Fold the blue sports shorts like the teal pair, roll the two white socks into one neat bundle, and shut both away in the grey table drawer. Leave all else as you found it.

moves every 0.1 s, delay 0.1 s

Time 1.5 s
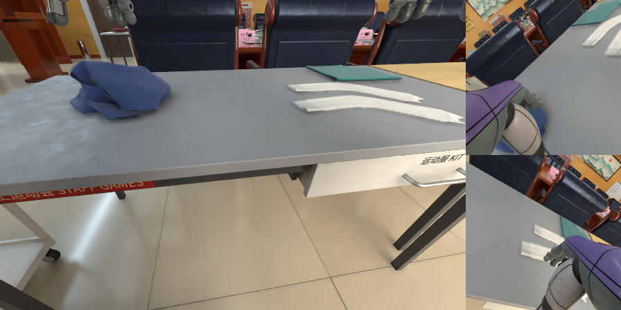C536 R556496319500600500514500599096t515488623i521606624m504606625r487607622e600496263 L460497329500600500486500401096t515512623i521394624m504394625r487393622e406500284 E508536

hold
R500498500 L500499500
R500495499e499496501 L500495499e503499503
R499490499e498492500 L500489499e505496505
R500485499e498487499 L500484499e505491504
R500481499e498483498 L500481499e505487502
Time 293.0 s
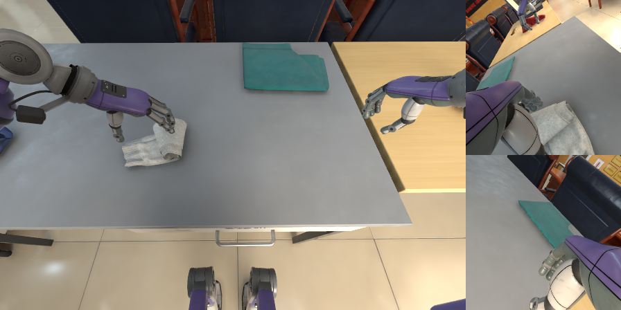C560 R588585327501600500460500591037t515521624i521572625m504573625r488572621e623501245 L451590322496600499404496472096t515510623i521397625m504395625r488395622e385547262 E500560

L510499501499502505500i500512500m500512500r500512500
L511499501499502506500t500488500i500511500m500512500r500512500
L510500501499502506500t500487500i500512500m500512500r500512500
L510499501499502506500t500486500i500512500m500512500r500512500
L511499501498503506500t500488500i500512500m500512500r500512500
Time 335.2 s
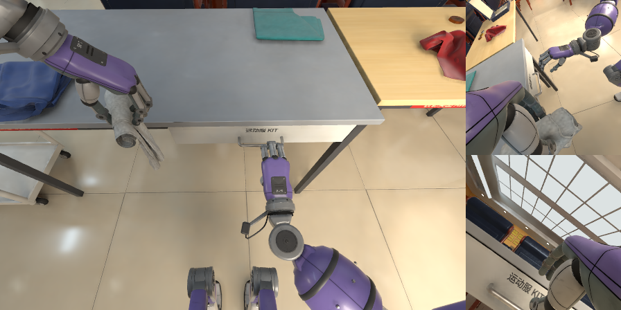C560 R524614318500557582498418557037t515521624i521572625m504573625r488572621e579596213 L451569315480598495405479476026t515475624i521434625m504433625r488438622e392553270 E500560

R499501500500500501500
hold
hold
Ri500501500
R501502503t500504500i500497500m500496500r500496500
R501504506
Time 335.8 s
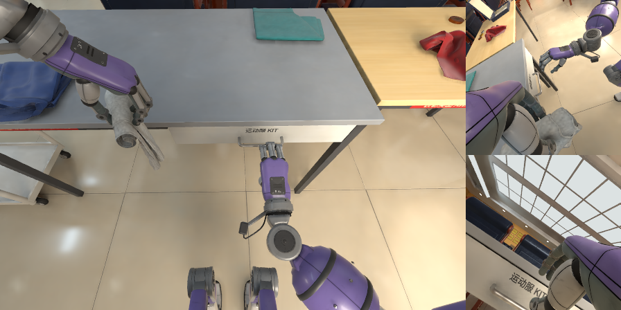C560 R524615319499557582499418557033t515523624i521571625m504571625r488570621e579596213 L451569315480598495405479476026t515475624i521434625m504433625r488438622e392553270 E500560

R500507509m500496500
R500510512t500503500m500499500
R500511513t501511497i500495499m500497499
R500511513t499500500i500501500m500500501
R500511514t500506499i500497500m500497500
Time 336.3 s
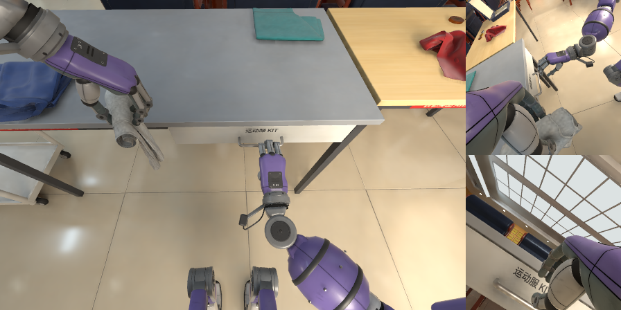C560 R524621326499557582499418557024t515529623i521568625m504568625r488569621e577598218 L451569315480598495405479476026t515475624i521434625m504433625r488438622e392553270 E500560

R500511514t499495502i500501501m500501501
R500511513t500496501m500501500
R500511513
R500510514
R500510514
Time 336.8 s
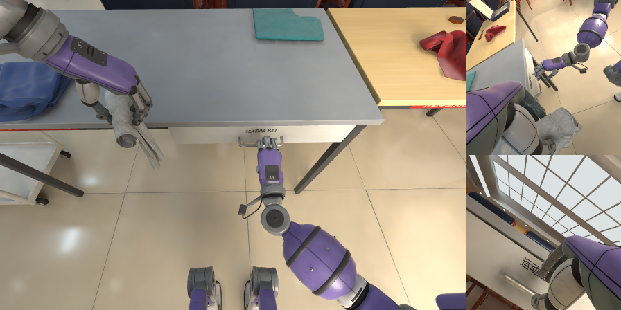C560 R525626333499557582499418557028t515525624i521568625m504568625r488569621e574600225 L451569315480598495405479476026t515475624i521434625m504433625r488438622e392553270 E500560

R500510514
R500510514
R500507511
R500505507
R500502504
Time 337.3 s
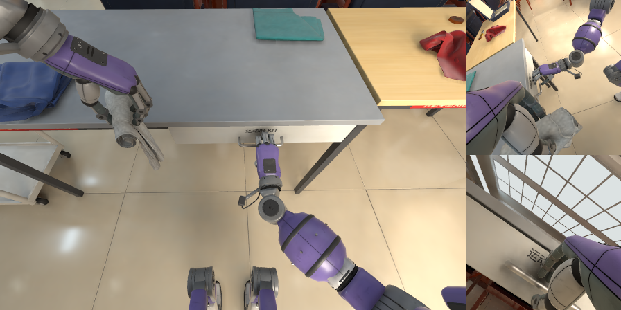C560 R525631339499557582499418557028t515525624i521568625m504568625r488569621e572601231 L451569315480598495405479476026t515475624i521434625m504433625r488438622e392553270 E500560

R500501501
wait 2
Rt500505500i500495500m500495500r500496500
hold
Rt500505500i500495500m500495500r500496500
Rt500504500i500495500m500494500r500496500
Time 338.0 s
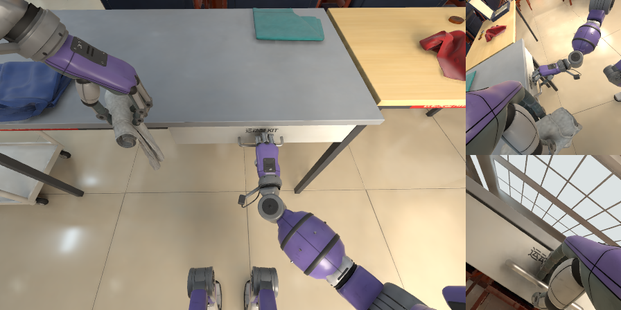C560 R525631340499557582499418557019t515530624i521563625m504564625r488565621e572601231 L451569315480598495405479476026t515475624i521434625m504433625r488438622e392553270 E500560

Rt500504500i500495500m500495500r500496500
Rt500504500i500495500m500494500r500496500
Rt500504500i500494500m500494500r500496500
Rt500504500i500494500m500494500r500496500
Rt500505500i500494500m500494500r500496500
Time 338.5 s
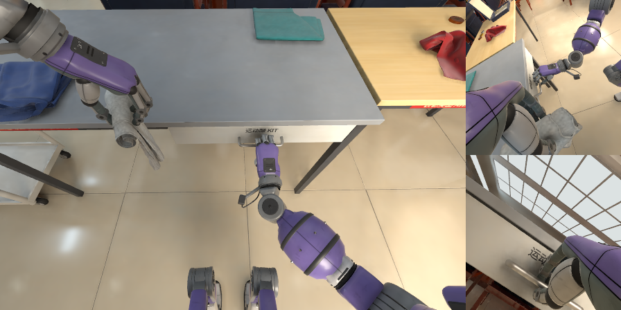C560 R525631340499557582499418557004t515536624i521555626m504555626r488558621e572601231 L451569315480598495405479476026t515475624i521434625m504433625r488438622e392553270 E500560

Rt500505500i500495500r500496500
Rt500508498i500495498m500498499r500493500
Rt503524489i499485493m501494496r500491500
Rt505538478i498477487m501489493r501494498
Rt506540475i498476486m501488493r502491496
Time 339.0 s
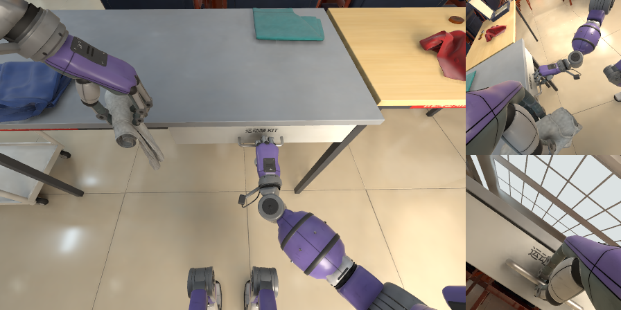C560 R525631340499557582499418557000t516541623i521551625m504550624r487552623e572601231 L451569315480598495405479476026t515475624i521434625m504433625r488438622e392553270 E500560

Rt506539476i497475486r502491496
Rm501491495r501493496
hold
R500496497r501493496
R500496496
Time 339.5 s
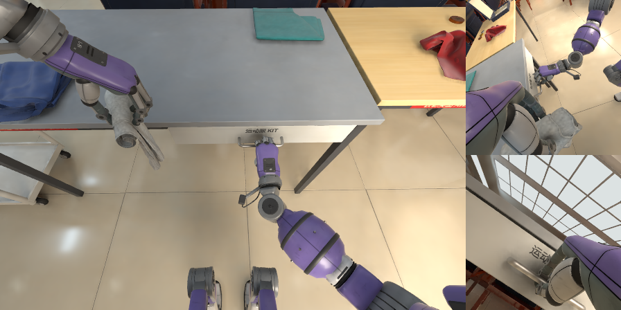C560 R525632340499558582499418558000t515542623i521550625m503548623r488551621e572601231 L451569315480598495405479476026t515475624i521434625m504433625r488438622e392553270 E500560

R500496494
R500496492
R500496491
R500496491e503499495
R500496490t506537477m502494497r501494497e504499494
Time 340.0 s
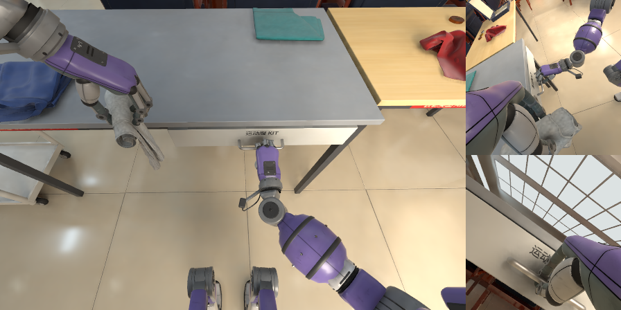C560 R525632337499558582499418558000t515542623i521550624m503547623r488551621e573600230 L451569315480598495405479476026t515475624i521434625m504433625r488438622e392553270 E500560

R500496489e503499492
R500496487e503499490
R500496485e503498489
R500496483e504498488
R500496482e504497487
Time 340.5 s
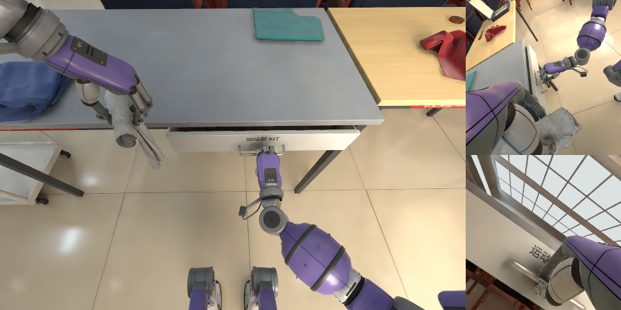C560 R525632330499558582499418558000t515542623i521550624m504547623r488551621e575600225 L451569315480598495405479476026t515475624i521434625m504433625r488438622e392553270 E500560

R500496483e504497487
R500496482e504497488
R500496481e505497487
R500496481e504497487
R500496482e504497487
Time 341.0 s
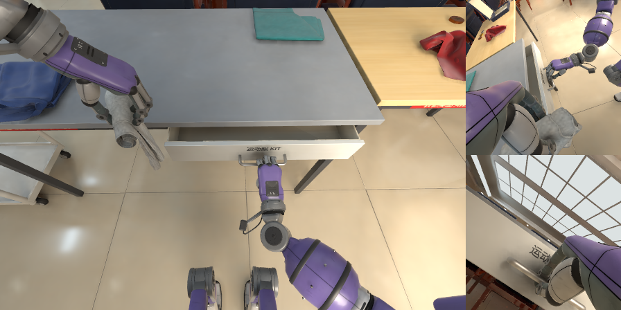C560 R525632321499558582499418558000t515542623i521550624m504547623r488551621e577598219 L451569315480598495405479476026t515475624i521434625m504433625r488438622e392553270 E500560

R500496481m501495497r501493496e504496487
R500496481e504496488
R500496482e504496489
R500496484e503496490
R500496486e502496491
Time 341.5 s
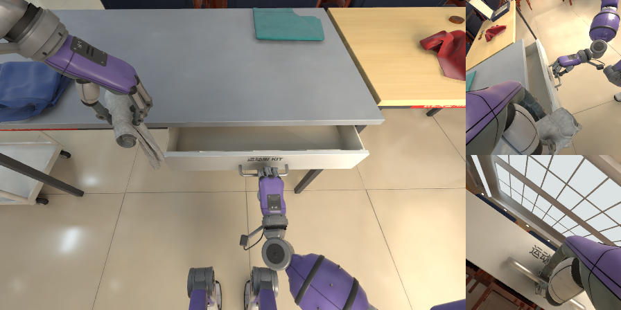C560 R525632312499557582499418557000t516542623i521550624m505547623r488550621e579596213 L451569315480598495405479476026t515475624i521434625m504433625r488438622e392553270 E500560

R500496490e502498493
R500496494e501499496
Rm500492495
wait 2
R500497499
R500498499
hold
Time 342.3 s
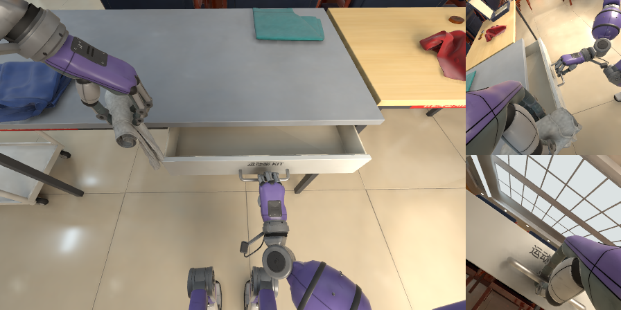C560 R525632310499557582499418557000t515542623i521549624m505546623r488550621e580596212 L451569315480598495405479476026t515475624i521434625m504433625r488438622e392553270 E500560

Ri497476487m501491495
hold
hold
B499500500
R500498498 B491500500
B477500500
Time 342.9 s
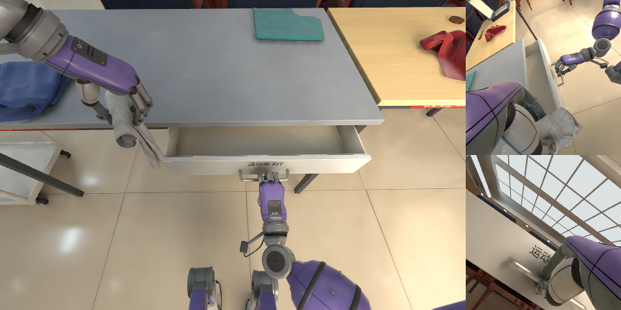C560 R525632310499557582499418557000t515542623i521549625m503545623r488550620e580596211 L451569315480598495405479476026t515475624i521434625m504433625r488438622e392553269 E500560

Rt506538477i497475486m502491494 B461499500
B451499500
B447499500
B450499500
B461499499
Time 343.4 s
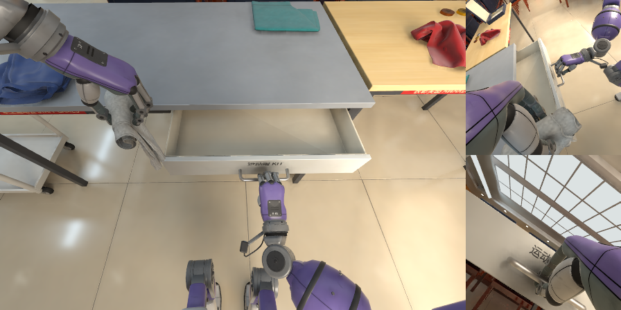C560 R525632310499557582499418557000t515542623i521549625m505545623r488550620e580596210 L451569315480598495405479476026t515475624i521434625m504433625r488438622e392553268 E500560

B477500499
hold
hold
Rm500492495
hold
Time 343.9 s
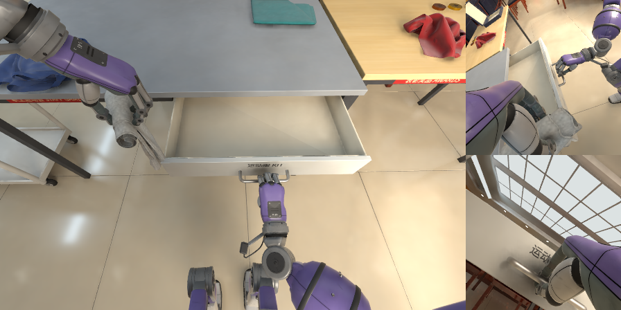C560 R525632309499557582499418557000t515542623i521549625m505544622r488549620e580595212 L451569315480598495405479476026t515475624i521434625m504433625r488438622e392553270 E500560

hold
hold
R500500500500500500500r501496498
hold
hold
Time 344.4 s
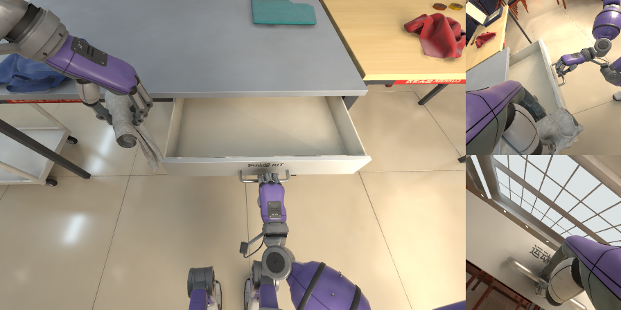C560 R525632310499557582499418557000t515542623i521549625m505544622r488549620e580596212 L451569315480598495405479476026t515475624i521434625m504433625r488438622e392553270 E500560

hold
hold
Ri497475486
hold
hold
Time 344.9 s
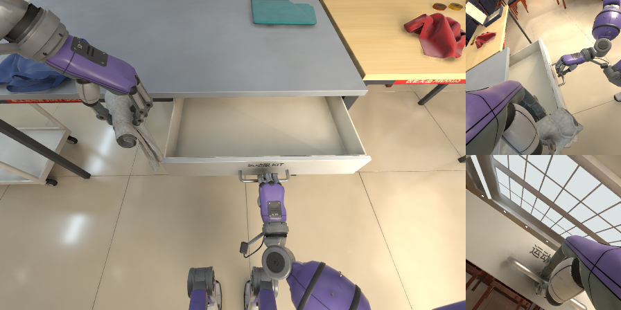C560 R525632310499557582499418557000t515542623i521549625m505544622r489549620e580596212 L451569315480598495405479476026t515475624i521434625m504433625r488438622e392553270 E500560

hold
hold
hold
hold
Ri497474485
hold
hold
Rt507538477
hold
hold
hold
hold
hold
Rr500496498
hold
hold
Rt507537478
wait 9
R500499497
R500499494
R500499490
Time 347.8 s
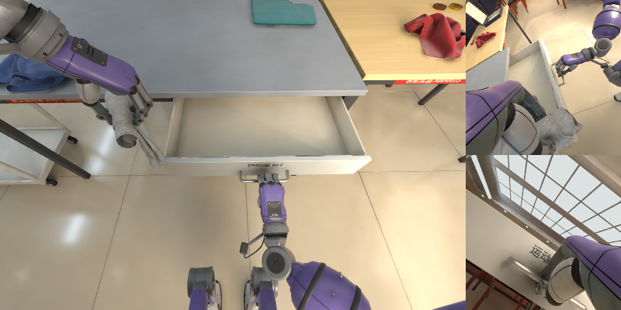C560 R525632309499557582499418557000t515542623i521549625m505544622r488549620e580595211 L451569315480598495405479476026t515475624i521434625m504433625r488438622e392553270 E500560

R500499487
R500499486i497473484
R500499485
R500499485
R500499486
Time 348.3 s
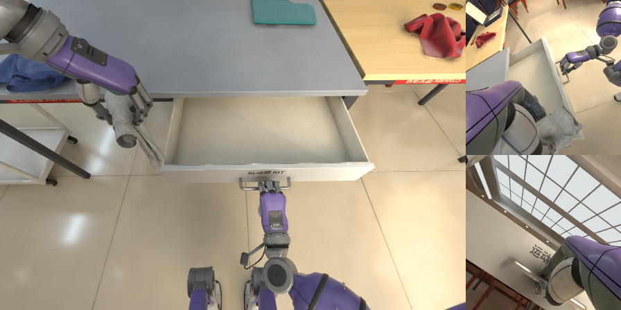C560 R525632301499557582499418557000t515542623i521549625m505544622r488549620e581594208 L451569315480598495405479476026t515475624i521434625m504433625r488438622e392553270 E500560

R500499488
R500499490
hold
hold
hold
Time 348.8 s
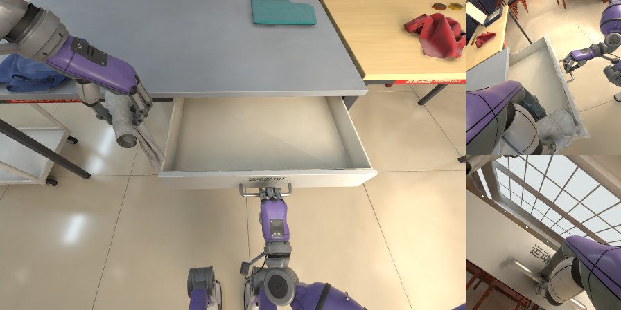C560 R525632299499557582499418557000t515542623i521549625m505544622r488549620e581593206 L451569315480598495405479476026t515475624i521434625m504433625r488438622e392553270 E500560

R500499496
R501499493
R501499492
R500499492
R500499492
R501499492
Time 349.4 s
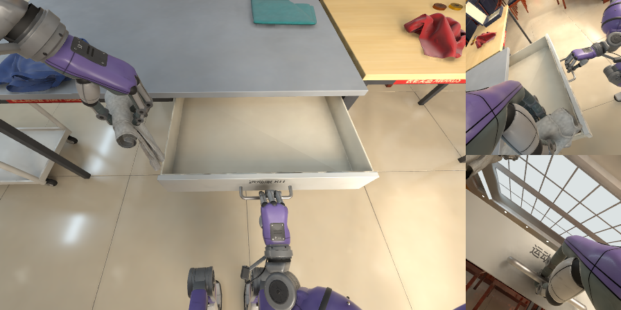C560 R525632295499557582499418557000t515542623i521549625m505544622r488549620e582592204 L451569315480598495405479476026t515475624i521434625m504433625r488438622e392553270 E500560

hold
R500499497
hold
hold
R500499496
R501500494
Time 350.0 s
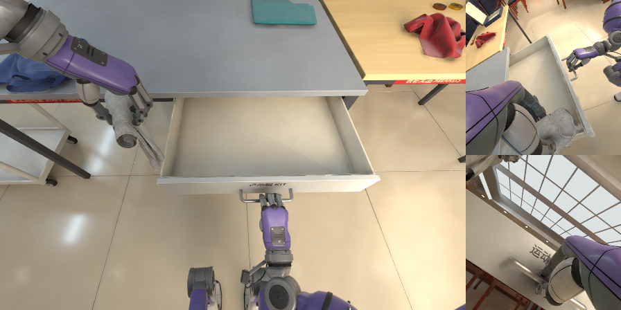C560 R525632294499557582499418557000t515542623i521549625m505544622r488549620e582591203 L451569315480598495405479476026t515475624i521434625m504433625r488438622e392553270 E500560

R501500492
R500499492
R500499493
R501500494
hold
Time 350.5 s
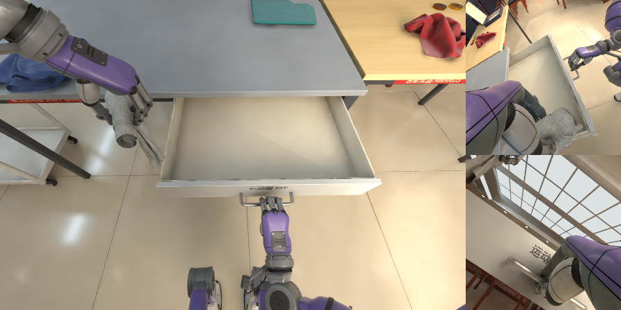C560 R525632291498557582499418557000t515542623i521549625m505544622r488549620e583591202 L451569315480598495405479476026t515475624i521434625m504433625r488438622e392553270 E500560

Ri497472484
R500499498
hold
Rt505529486i498478489m500495497r501497499
Rt502510496i499492497m500498499r500499500
Rt500499500i501500500m500501500r500501500
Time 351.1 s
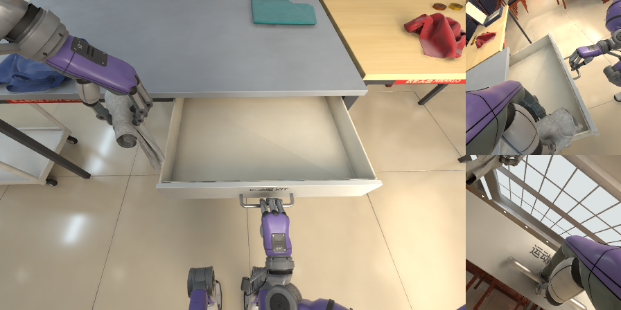C560 R525632291499557582499418557000t515541623i521550626m504544623r488549620e583590201 L451569315480598495405479476026t515475624i521434625m504433625r488438622e392553270 E500560

R501499499i500501500
Rt500499500m500502500r500502499
Rt500499499i499502499m500503499r500502500
Rt499495500i500509501m500509501r500506500
Rt499487500i500514500m500518501r500509500
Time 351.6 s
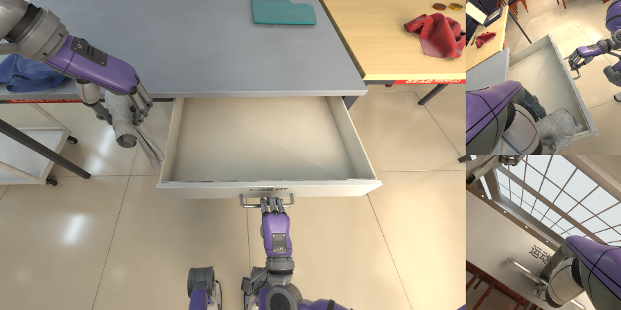C560 R525632291499557582499418557000t516538623i521554625m504549623r488553620e583590201 L451569315480598495405479476026t515475624i521434625m504433625r488438622e392553270 E500560

Rt499483501i500515500m501522502r500513501
Rt500489501m500514502r500512501
Rt500496501r500509501
hold
Rt500501500
